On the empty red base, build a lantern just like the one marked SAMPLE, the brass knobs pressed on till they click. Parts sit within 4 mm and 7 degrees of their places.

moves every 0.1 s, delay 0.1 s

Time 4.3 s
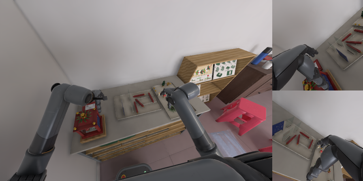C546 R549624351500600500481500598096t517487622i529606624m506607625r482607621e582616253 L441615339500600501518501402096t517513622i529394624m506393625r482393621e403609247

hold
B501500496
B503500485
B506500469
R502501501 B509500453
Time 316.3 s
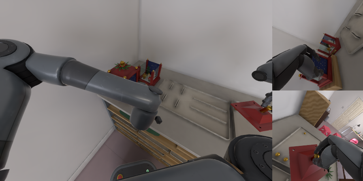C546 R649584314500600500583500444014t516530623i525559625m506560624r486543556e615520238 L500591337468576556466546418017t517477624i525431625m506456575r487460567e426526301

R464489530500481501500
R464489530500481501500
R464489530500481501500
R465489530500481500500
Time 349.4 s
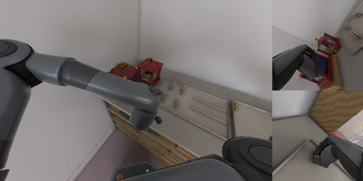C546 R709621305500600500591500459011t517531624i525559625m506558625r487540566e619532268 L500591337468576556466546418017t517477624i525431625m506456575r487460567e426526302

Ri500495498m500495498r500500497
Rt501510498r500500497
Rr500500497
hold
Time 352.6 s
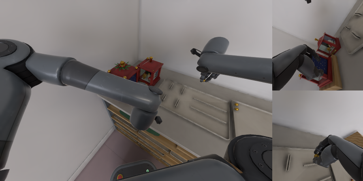C546 R596583361500600499592500539010t516533624i525559624m506558625r487542557e617525269 L500591337468576556466546418017t517477624i525431625m506456575r487460567e426526301

R452491521500490500500e489503534
R452491521500490500500
R451491521501491500500
R450492520501491500500
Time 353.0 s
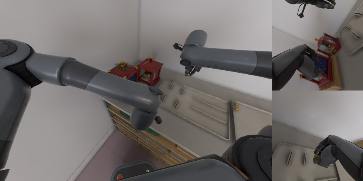C546 R575579370500600499586500551010t516533624i525559624m506558625r487542557e612527284 L500591337468576556466546418017t517477624i525431625m506456575r487460567e426526302

R451492519500491500500
R450492519500490501500e476501532
R450493518500490501500e474499530
R450493518500491500500
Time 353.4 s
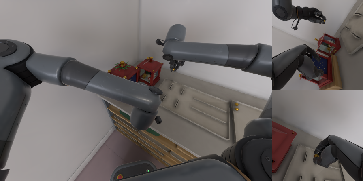C546 R553575379500600499578500563010t516533624i525559624m506558625r487542557e603529299 L500591337468576556466546418017t517477624i525431625m506456575r487460567e426526301

R450494517501491500500
R452498517501490501500
R457504515500490501500
R473513509500493500500
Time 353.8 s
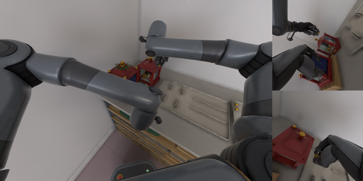C546 R532574386500600499568501573010t516533624i525559624m506558625r487542557e590530311 L500591337468576556466546418017t517477624i525431625m506456575r487460567e426526302

R489518504501495500500e495504504
R499513501
hold
hold
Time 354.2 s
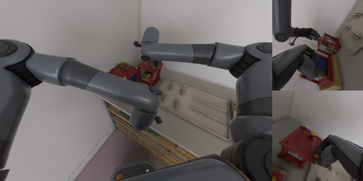C546 R526579388500600500563500578010t516533624i525559624m506558625r487542557e585532314 L500591337468576556466546418017t517477624i525431625m506456575r487460567e426526301

hold
hold
R500503499
R500506499501500500500
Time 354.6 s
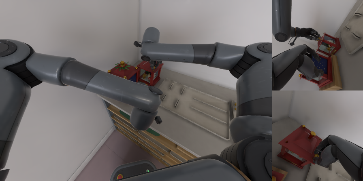C546 R527579388500600500563500577010t516533624i525559624m506558625r487542557e586532314 L500591337468576556466546418017t517477624i525431625m506456575r487460567e426526301

R500507499t502510498m500494498r500501499
R500506499
R500506500
R500506500
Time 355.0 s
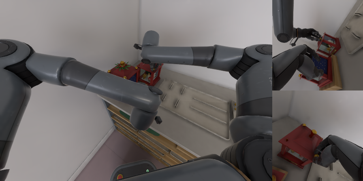C546 R527582388500600501563499577010t517532624i525559624m506558625r486543556e586533314 L500591337468576556466546418017t517477624i525431625m506456575r487460567e426526301

hold
hold
hold
R500502500
R500503500t500507498i500496499m500496498
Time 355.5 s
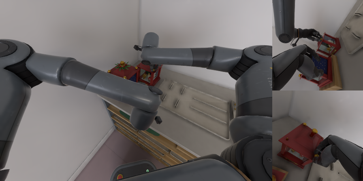C546 R527584388500600501563499577010t517532624i525559624m506558625r486543556e586534314 L500591337468576556466546418017t517477624i525431625m506456575r487460567e426526302

Rt500503500i500499500m500499500
Rt500499500i500501500m500501500
Rt500499500i500501500m500502500
Rt500498500i500502500m500502500
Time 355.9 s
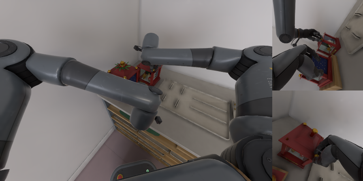C546 R527584388500600501563499577012t517531625i525560625m506559625r486543556e586534315 L500591337468576556466546418017t517477624i525431625m506456575r487460567e426526302

Rt500498500i500503500m500503500
Rt500495499i501506500m500507500r500499502
Ri501509500m500510500r500499505
Rt500497499i501509500m500509500r500499505
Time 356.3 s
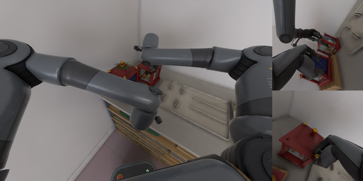C546 R527584388500600501563499577019t517528624i525563624m506563625r486542557e586534315 L500591337468576556466546418017t517477624i525431625m506456575r487460567e426526302

Ri501508500m500506500r500499505
Rr500499505
Rt500501500r500499505
Ri500501500r500499504
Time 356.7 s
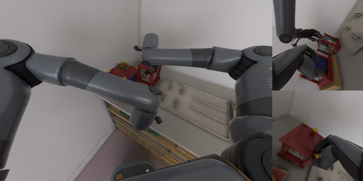C546 R527584388500600501563499577029t517526624i526572624m506570625r487541564e586534315 L500591337468576556466546418017t517477624i525431625m506456575r487460567e426526302

Ri500499500m500499500
Ri500498500
Rm500498500
Ri500498500m500498500
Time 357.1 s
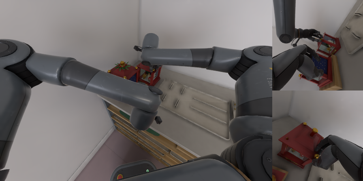C546 R527584388500600501563499577027t517527624i526571624m506570625r487540567e586534315 L500591337468576556466546418017t517477624i525431625m506456575r487460567e426526302

Ri500498500m500498500
Ri500497500
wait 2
R500495500
R500490500t500502500i500498500m500497500
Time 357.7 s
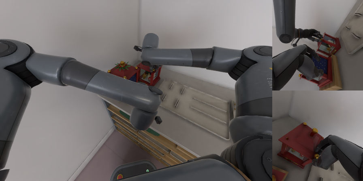C546 R527584388500600501563499577025t517527624i525568624m506567624r487540567e586534315 L500591337468576556466546418017t517477624i525431625m506456575r487460567e426526302

R499488500t500505500i500496500m500495500
R499489500m500495500
R499493500t500505500i500496500m500495500
Rt500505500i500496500m500495500
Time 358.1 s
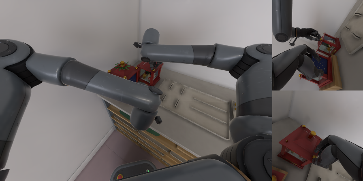C546 R526580388500600501563499577016t517531624i525564624m506563625r487540567e586533314 L500591337468576556466546418017t517477624i525431625m506456575r487460567e426526302

Ri500496500m500495500
Rt500505500i500496500m500495500
Rt500505500i500496500m500495500
Rt500505500i500496500m500495500
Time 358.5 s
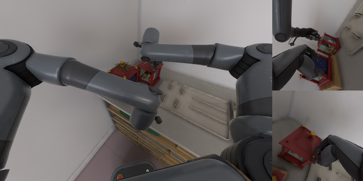C546 R526579388500600501563499577006t517536624i525560625m506557625r487540567e586532314 L500591337468576556466546418017t517477624i525431625m506456575r487460567e426526302

R500501500t500505500i500495500m500495500
R500505500t500504500i500495500
R500510500i500495500
R500513499t500505498i500498499m500498499
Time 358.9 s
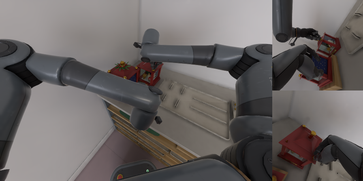C546 R526580388500600501563499577000t517541624i524555625m506550624r487540567e586533315 L500591337468576556466546418017t517477624i525431625m506456575r487460567e426526302

R500518498t502521491i499491496m500492496r500500498
R500522498t505536481i499483492m500486492r500500497
R500525499t506537479i498481491m500484491
R501530499t505531483i499483492m500487493r500500497
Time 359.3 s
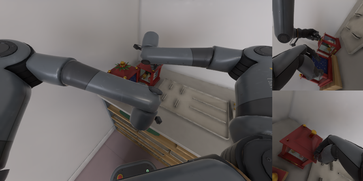C546 R526582389500600503563498577000t517545622i524555625m506547622r487540564e586534316 L500591337468576557466546418017t517477624i525431625m506456575r487460567e426527303

R502534499t504525487i499484493m500490495r500500497
R501504505499500500500t503520490i499486494m500492496
R501505506499500500500t502515494i499488496m500495498r500501498
Rt501510496i499491497m500498499
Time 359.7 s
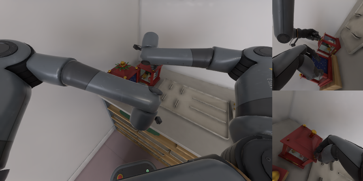C546 R526581389500600504563497577000t517547622i524555625m506546622r487540561e586534315 L500591337468576556466546418017t517477624i525431625m506456575r487460567e426526302

Rt501508497i499493498
Rt500503499i500496498m500501501r500500501
R501505501r500500502
R501504501
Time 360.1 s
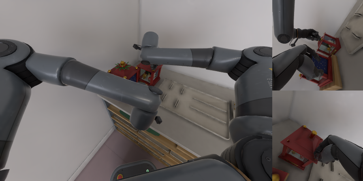C546 R526582389500600505563497577000t518545623i524555625m506546622r487541561e586534315 L500591337468576556466546418017t517477624i525431625m506456575r487460567e426526302

R501503500m500502501r500500502
R501502500t501505498
Rt501506497i500495498
R502502501499500500500t500508497i499494498m500499500
R503502501497500500500t500509497i499493498r500500499
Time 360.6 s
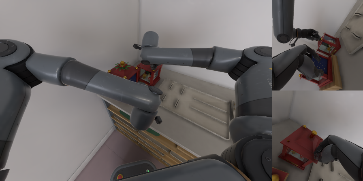C546 R526581388500600504563497578000t518545622i524555625m506547622r487541563e586534315 L500591337468576556466546418017t517477624i525431625m506456575r487460567e426526302

R503500501t500510497
R503498501t501511496i499492497m500499499
R502497501
Rt501510496m500498499
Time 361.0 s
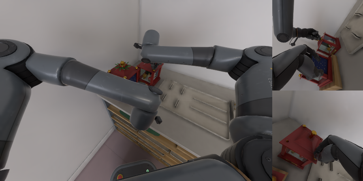C546 R527581388500600501563499578000t518545623i524555625m506547623r487541562e586534315 L500591337468576556466546418017t517477624i525431625m506456575r487460567e426526302

Rt500507497i499494498
Rt500504498i500495498m500500501
Rt500505498m500500499
R500500500499500500500t500507498i499494498
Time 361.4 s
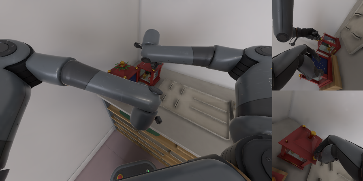C546 R527581389500600501563499578000t518545623i524555625m506547623r487541562e586534315 L500591337468576556466546418017t517477624i525431625m506456575r487460567e426526302

Rt500508497i499493498m500499499
R502494499t500506498i500495498m500501500r500500501
R505483499t499495500i500502499m500508502r500500502
R517482495500501499500t499484501i501510500m500517502r500499504
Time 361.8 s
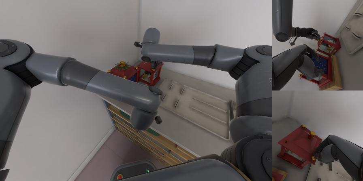C546 R527579388500600500563500577000t518546623i524556625m506548623r487541563e586534314 L500591337468576556466546418017t517477624i525431625m506456575r487460567e426526301

R534493490t499480501i501512500m500517502e523492482
R547503486499501499500m500513501
R552507485499502499500t500492500r500500501
R552508486499502499500t500498500i500501500m500502500
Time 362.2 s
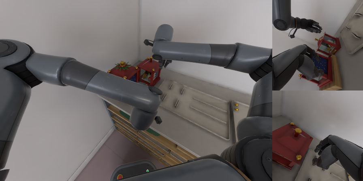C546 R543576384501600500564499576023t517527623i525567625m506566625r487540566e595531307 L500591337468576556466546418017t517477624i525431625m506456575r487460567e426526302

R550508486498501499500
R550507485498501499500
R551507485499501499500
R551508485499501499500
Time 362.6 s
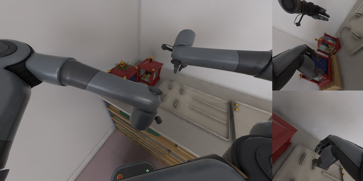C546 R565580378502600498566500575024t517526623i525568625m506567625r487540567e608530292 L500591337468576556466546418017t517477624i525431625m506456575r487460567e426526301

R550509485499502499500
R550509485499502499500
R550509484499501499500
R550509484499501499500
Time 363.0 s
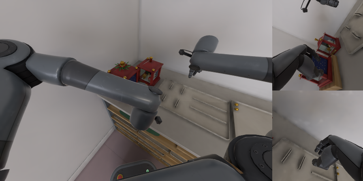C546 R588584371504600497567500574024t517527623i525567625m506567625r487540567e615527276 L500591337468576556466546418017t517477624i525431625m506456575r487460567e426526301

R550510483499502498500
R549511482
R548512482499501499500
R548512481499501499500
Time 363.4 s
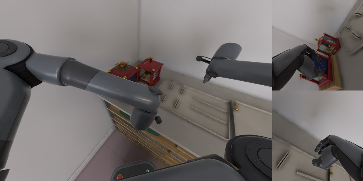C546 R610589363505600495569500573024t517527623i525567625m506567625r487540567e617524262 L500591337468576556466546418017t517477624i525431625m506456575r487460567e426526301

R548512481499502499500e500497478
R548513481499502499500
R548513481499501499500
R548514480499501499500
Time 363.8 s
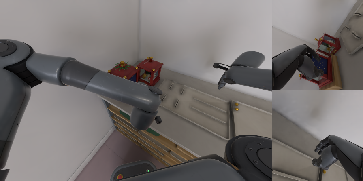C546 R631594355507600493570500571024t517527623i525567625m506567625r487540567e617522253 L500591337468576556466546418017t517477624i525431625m506456575r487460567e426526302

R547513480499502499500
R548513480
R548513480500501499500
R545517482499501498500
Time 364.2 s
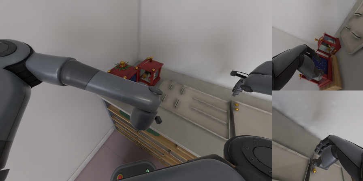C546 R652600346507599492571501570024t517527623i525567625m506567625r487540567e616520249 L500591337468576556466546418017t517477624i525431625m506456575r487460567e426526302

R541523484499502498500
R530527488
R516526493500501499500
R504519498
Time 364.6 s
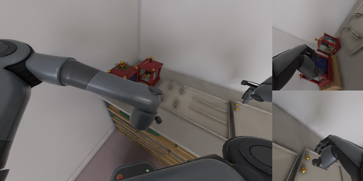C546 R667610340509599490573500569024t517527623i525567625m506567625r487540567e617521251 L500591337468576556466546418017t517477624i525431625m506456575r487460567e426526301

R500508499
hold
R500499500
hold
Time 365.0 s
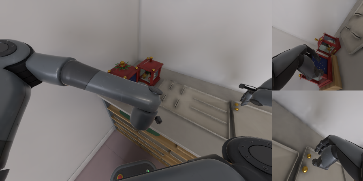C546 R668614340509599490573500568024t517527623i525567625m506567625r487540567e617522253 L500591337468576556466546418017t517477624i525431625m506456575r487460567e426526302

hold
R496505503499500500500
R493511506
R493514507
R495514505
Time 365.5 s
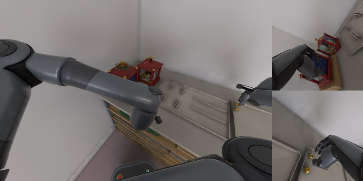C546 R666616341510599489573500568024t517527623i525567625m506567625r487540567e618523255 L500591337468576556466546418017t517477624i525431625m506456575r487460567e426526302

R498512502
R499510500
hold
R499503499
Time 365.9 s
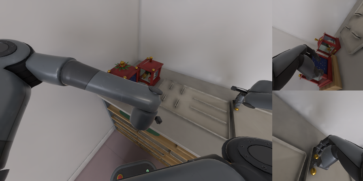C546 R665621343510599489573500568024t517527623i525567625m506567625r487540567e618524258 L500591337468576556466546418017t517477624i525431625m506456575r487460567e426526302

hold
Rt500503500i500497500m500497500
Rt500505500i500495500m500495500
Rt500505500m500495500
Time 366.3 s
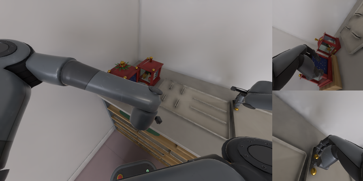C546 R665621343510599490573500568022t517528624i525567625m506566625r487540567e618524258 L500591337468576556466546418017t517477624i525431625m506456575r487460567e426526302

Rt500504500i499494500m500495500
Rt500504500i499494500m500495500
Rt500504500i499493500m500495500
Rt500499500i499493499m500500499
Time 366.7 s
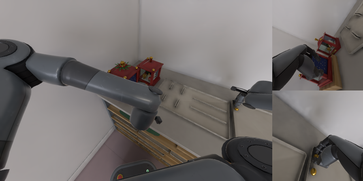C546 R665621343510599490573500568013t517532624i525562625m506561625r487540567e618524258 L500591337468576556466546418017t517477624i525431625m506456575r487460567e426526302

Ri499492499m500501499
Rt500504499i500497499m500497499
Rt501510498i500497499m500495499r500500499
Rt501512497i500497499m500494499r500500497
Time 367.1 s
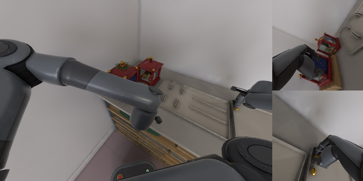C546 R665621343510599490573500568011t517531624i524558625m506560624r487540567e618524258 L500591337468576556466546418017t517477624i525431625m506456575r487460567e426526302

hold
Ri500496498r500500497
Rt501509498r500500497
Rr500500497
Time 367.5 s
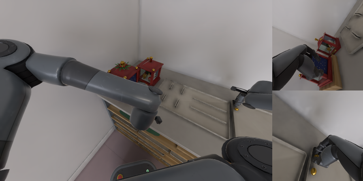C546 R665621343510599490573500568009t517533624i524558625m506560625r487540563e618524258 L500591337468576556466546418017t517477624i525431625m506456575r487460567e426526302

R500501500
R500493500i500496499r500500497
R499482500
R494469503500496500500t500507498i500497500r500501497
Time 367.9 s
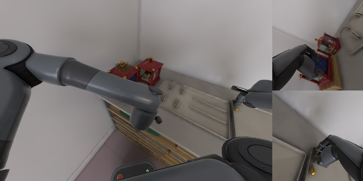C546 R665619343510599489573500568009t517533624i524558624m506560625r487540560e618524257 L500591337468576556466546418017t517477624i525431625m506456575r487460567e426526301

R486462507500493500500t500506498r500501499e498494482
R473467514500491500500r500502500
R462475521500490500500
R457481524499491500500i500498499
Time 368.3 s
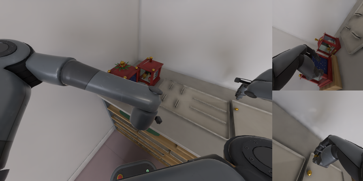C546 R657605347511599491565500576010t517532624i524558625m506559625r487542558e617522251 L500591337468576556466546418017t517477624i525431625m506456575r487460567e426526302

R455483524500491500500
R454484524500491500500
R454483524500491500500
R454483525500491501500
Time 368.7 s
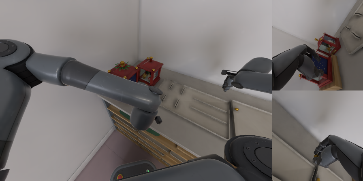C546 R637598358512599492554500584010t517532624i524558625m506559625r487542559e617521253 L500591337468576556466546418017t517477624i525431625m506456575r487460567e426526302

R455484525500491501500
R455484524500491500500
R456484524500491500500
R455483524500491500500
